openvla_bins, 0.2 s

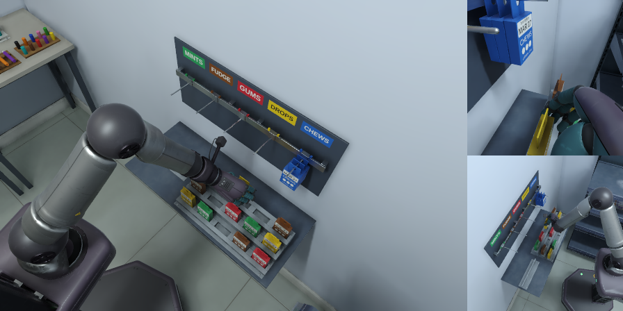R 34 99 1062, 31 13 94, 77 55 -33, 53, tips 15 13 124, 21 81 125, 4 81 125, -12 75 122, -27 77 109. Base. Camera 1144, 4 -56 -83

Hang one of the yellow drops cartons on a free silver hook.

127 110 99 128 128 128 102 129 129 128 128 128 128 128 128 128 128 128 128 128 128 128 128 128 128
